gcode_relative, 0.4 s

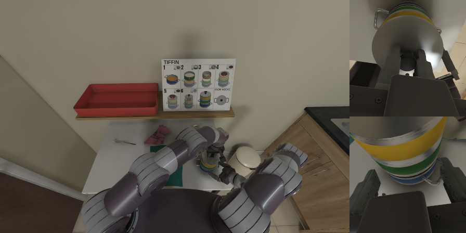R 342 -269 72, 63 53 -56, 64 -77 -1, 94. L 389 -233 167, 0 1 -100, 0 -100 -1, 24. Base. Head 0 48. Camera 22 -4 944, 67 0 -74, 0 -100 0

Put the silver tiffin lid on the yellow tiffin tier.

T2 G91 G1 X0.1 Y-0.1 Z-4.6 A0.0 B0.0 C0.0 S0.0
